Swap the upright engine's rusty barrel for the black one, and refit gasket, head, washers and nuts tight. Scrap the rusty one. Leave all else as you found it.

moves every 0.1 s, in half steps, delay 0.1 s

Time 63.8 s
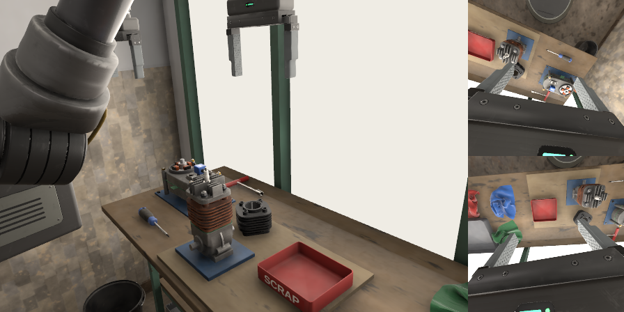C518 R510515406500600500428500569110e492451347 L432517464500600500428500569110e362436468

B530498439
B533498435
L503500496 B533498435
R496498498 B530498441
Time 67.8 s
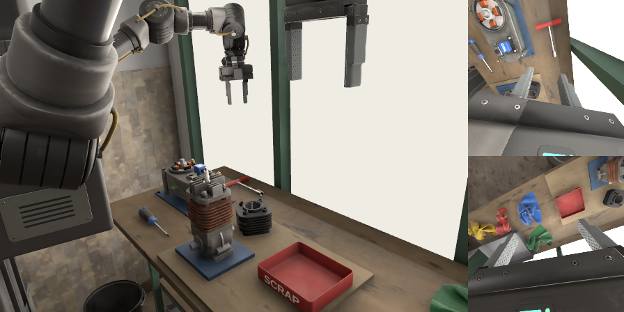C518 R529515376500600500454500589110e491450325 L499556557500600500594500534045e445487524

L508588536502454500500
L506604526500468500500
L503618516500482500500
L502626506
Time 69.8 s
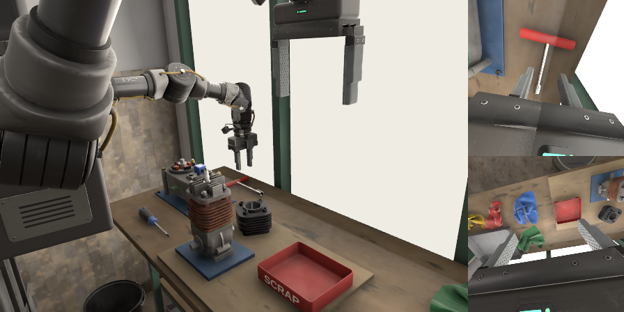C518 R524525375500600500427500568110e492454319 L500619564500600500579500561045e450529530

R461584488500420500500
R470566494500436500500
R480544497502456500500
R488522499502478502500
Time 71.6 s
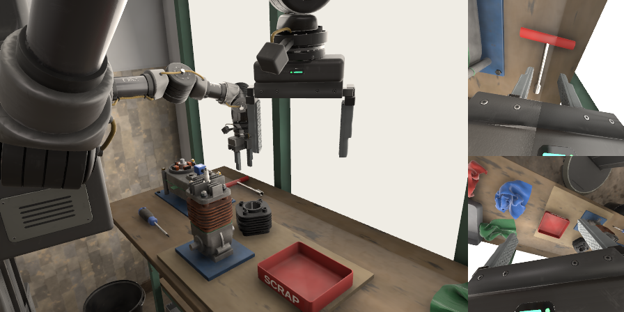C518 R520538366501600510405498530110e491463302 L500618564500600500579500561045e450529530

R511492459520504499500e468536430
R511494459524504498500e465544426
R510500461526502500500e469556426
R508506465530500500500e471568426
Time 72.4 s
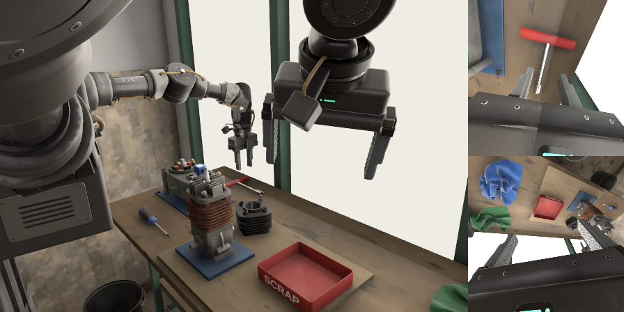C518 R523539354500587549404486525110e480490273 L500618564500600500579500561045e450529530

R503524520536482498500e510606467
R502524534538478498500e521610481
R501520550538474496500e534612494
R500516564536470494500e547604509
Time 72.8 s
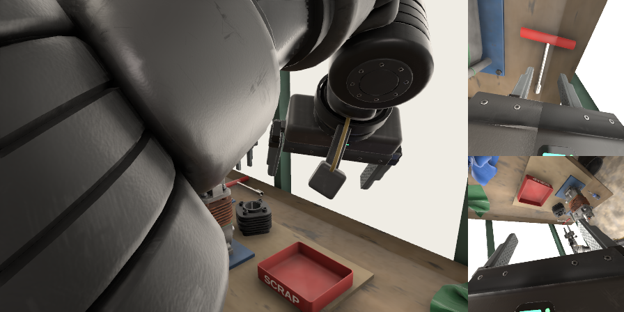C518 R524544358494573568402483509110e482507269 L500618564500600500579500561045e450529530

R495512578536466492500e554598525
R492504589533464490500e563588540
R486494595531462488500e571572552
R480488601529460486500e574558563
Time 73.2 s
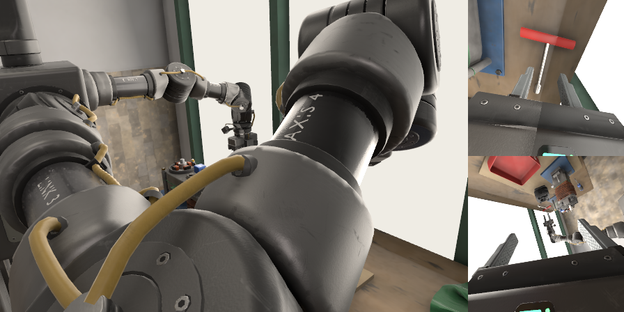C518 R522545377477554581403492478110e497531276 L500618564500600500579500561045e450529530

R474484602525458484500e575538571
R468480600523458481500e575524577
R460476599521458481500e573508582
R456476593517460479500e567496584
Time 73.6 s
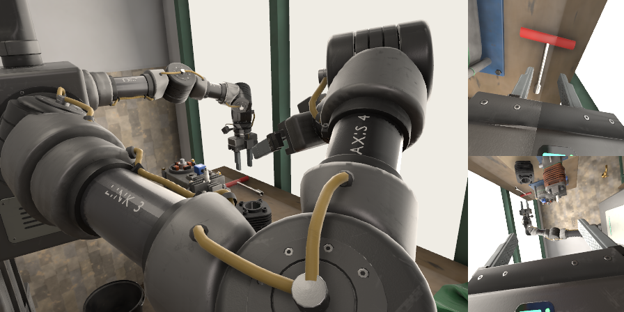C518 R517542395461545580412507453110e509536288 L500619564500600500579500561045e450529530

R453476585513462479500e561484584
R453478577511462479500e555476585
R454478569509466479500e547464577
R454482561507468480500e537458572
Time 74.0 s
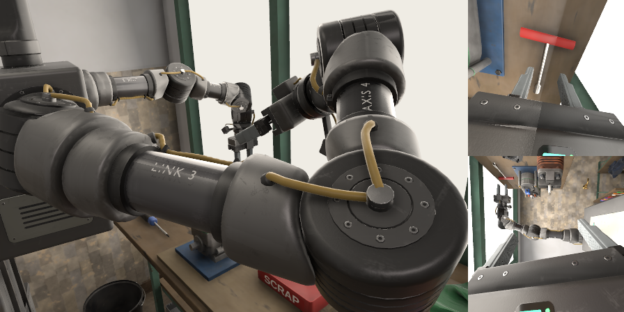C518 R507537414445546570433526431110e524532309 L500619564500600500579500561045e450529530

R455486553505472480500e530460568
R461488545503474482500e524458563
R466490536503478484500e517456549
R470494528501482486500
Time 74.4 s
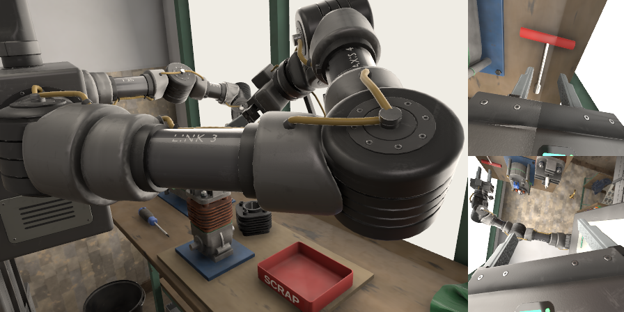C518 R499535423440551561449535421110e529525319 L500619564500600500579500561045e450529530

R475494522501486488500
R481500515499488490500e508476528
R489498511500492492500
R494498506500496496500
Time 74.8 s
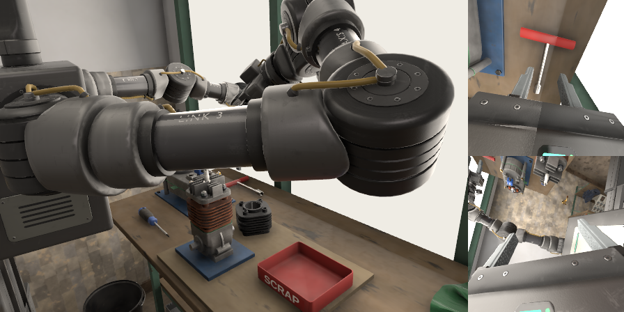C518 R495534427438556555461539416110e531518328 L500619564500600500579500561045e450529530

hold
hold
R498500498500500498500
R496504502497496490500
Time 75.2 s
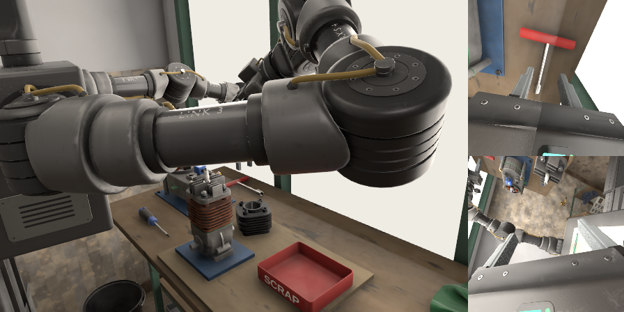C518 R494534428439557555462539416110e531517329 L500618564500600500579500561045e450529530

R495506508495490478500
R491508517490482461500
R489510521487476447500
R487512523482472441500e481382587
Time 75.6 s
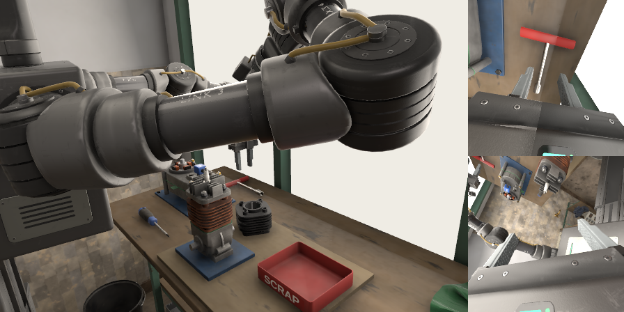C518 R493535429446570546477541412110e532510335 L500618564499600500579500561045e450529530

R489512521480468441500e463364584
R491510519476466443500e445358588
R491508517475466447500e430364595
R491506517473464450500e414372602
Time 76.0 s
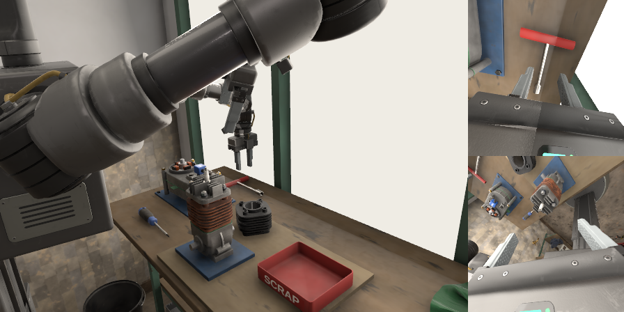C518 R491538434475594522517526405110e521478357 L500618564500600500579500561045e450529530

R493504516471464454500e404388600
R493504514474470464500e411416584
R495502510480478475500e428442559
R498502504491488487500e458468531
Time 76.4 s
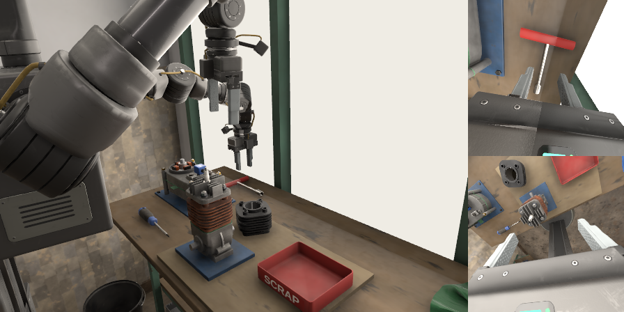C518 R489539437498600501542502409110e504460374 L500619565500600500579500561045e450529530

R502500498
hold
hold
hold
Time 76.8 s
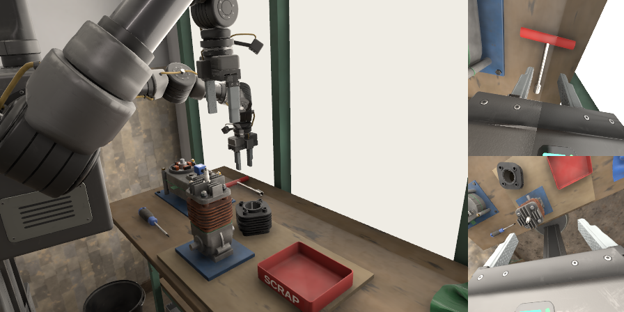C518 R490539437500600500543500410110e502458375 L501618564499600500579500561045e450529530

R498500502
hold
R498500500
hold
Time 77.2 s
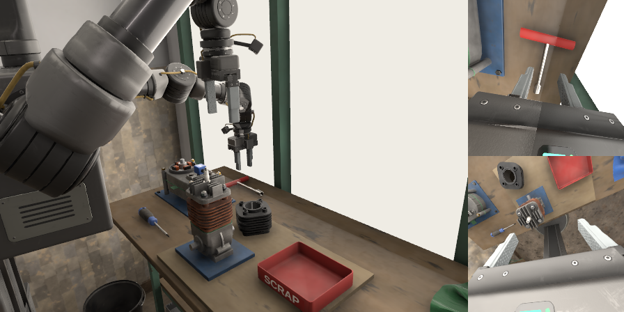C518 R490539437500600500543500410110e502458375 L500619564500600500579500561045e450529530

hold
R500500502
hold
hold
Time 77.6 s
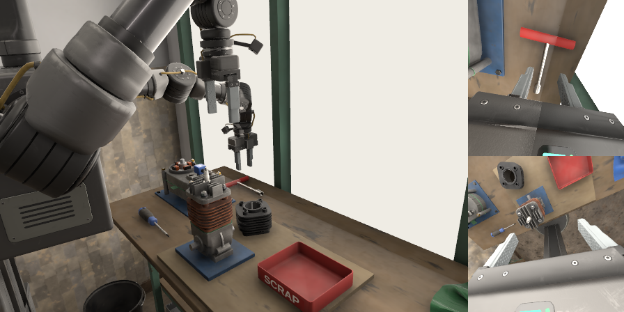C518 R490539438500600500543500410110e502459376 L500619564500600500579500561045e450529530

L498514498500500500491
L496532496
L494554496
L494566496
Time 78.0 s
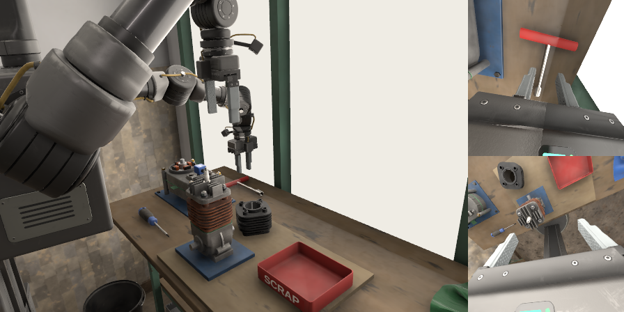C518 R490539437500600500543500410110e502459376 L500624564500600500579500561036e450533530

L494566496
L498556498
L500542498
L500532498
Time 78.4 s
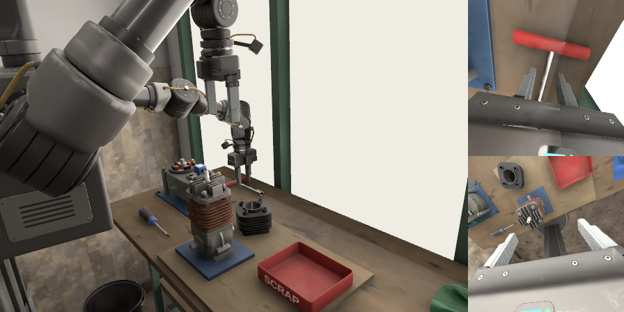C518 R490539438500600500543500410110e502459376 L499636563499600500579501561036e451543526

L500518500
hold
hold
L500498500500500498464
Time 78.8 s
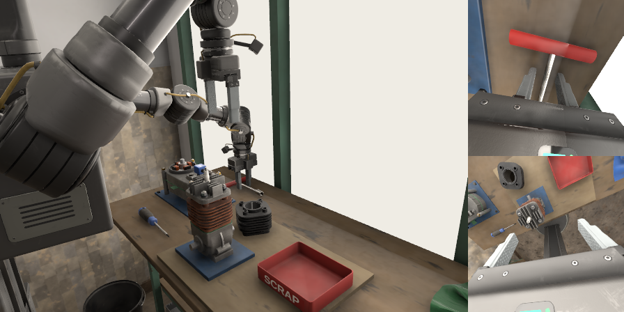C518 R490539438500600500543500410110e502459376 L499639563499600500579501561036e452546525

hold
hold
hold
hold
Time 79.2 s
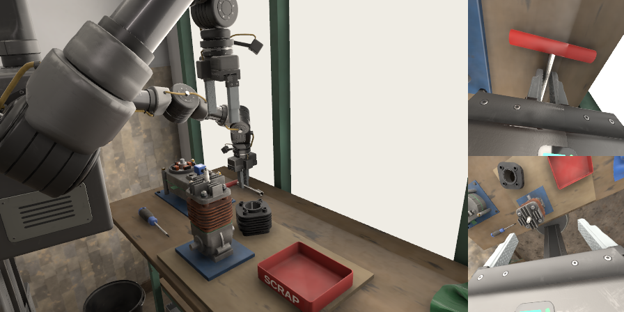C518 R490539438500600500543500410110e502459376 L499638563500600500579500561009e451545526

hold
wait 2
L500484500
L500464500
L500426500
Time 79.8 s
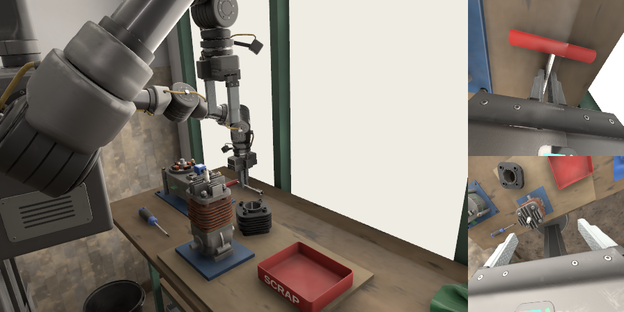C518 R490539438500600500543500410110e502459376 L499636563500600500579500561009e450542528

L498396498
L498374500
L498366498
L500364498
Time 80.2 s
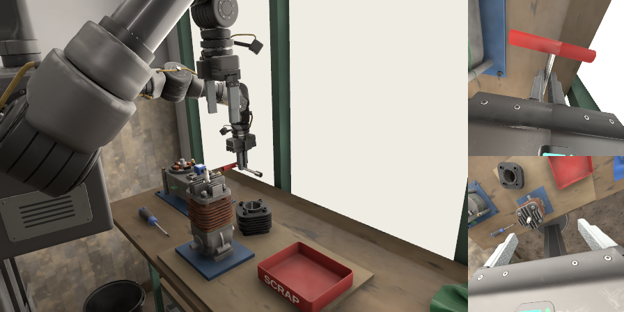C518 R489539438500600500543500410110e502459376 L499613563501600500579499561009e446524535

L500364498
L500368496498502502500
L498372494498508500500
L493388482492520499500
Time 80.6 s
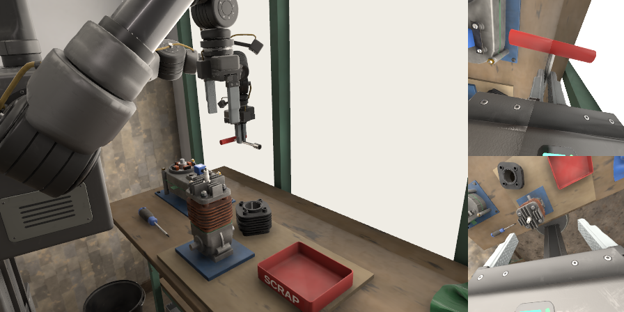C518 R490539438500600500543500410110e502459376 L499589563500600499580500561009e445511534

L490402471486534495500
L485426455477554489500
L480442441473570484500
L476458429468584474500e430456538
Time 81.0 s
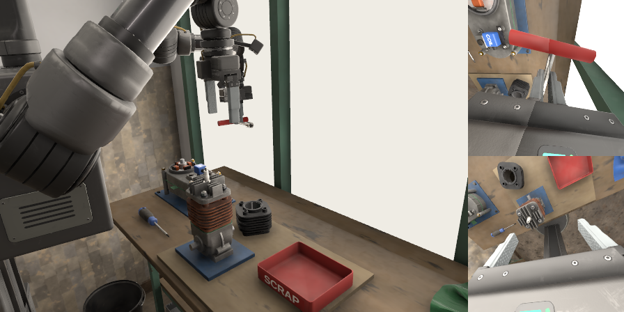C518 R490539437500600500543500410110e502459376 L497571556504599487594501535009e441498534

L473466422466592466500
L473468418465594458500
L473468418467592450500
L475468417468590444500
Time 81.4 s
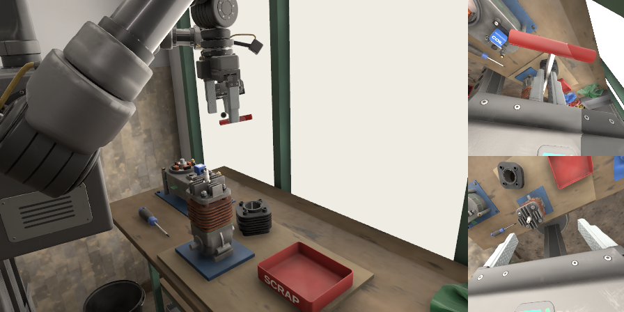C518 R489539438500600500543500410110e502459376 L491563538512589457591472468009e422492545

L475468419470586438500
L473466420472582430500
L473464420473576424500
L473464420475570417500
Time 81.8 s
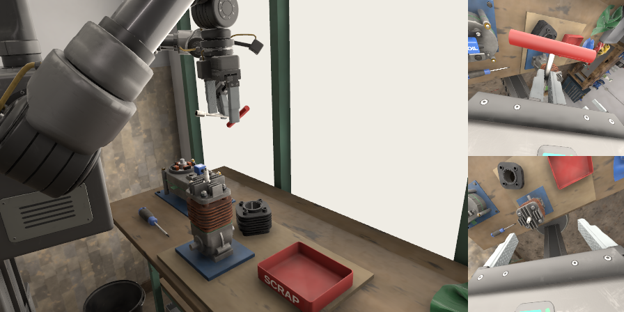C518 R490539438500600500543500410110e502459376 L486557522518571432538432438009e407497553

L473464422477564415500
L473464424478556409500
L473462422478552405500
L471462424478544401500
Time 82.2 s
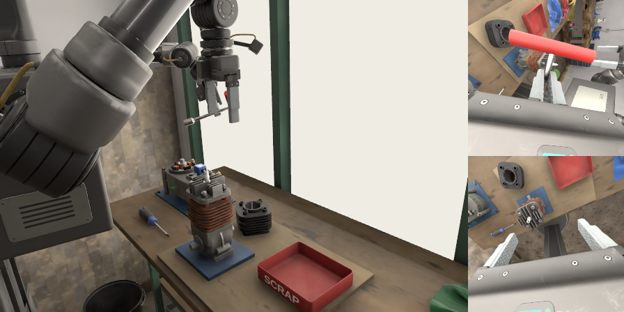C518 R490539438500600500543500410110e502459376 L481551508522550417474421445009e397505558

L471462426480538399500e453558515
L471462426479530395500e461554510
L473462426480524397500
R500500498 L479470423480524409500
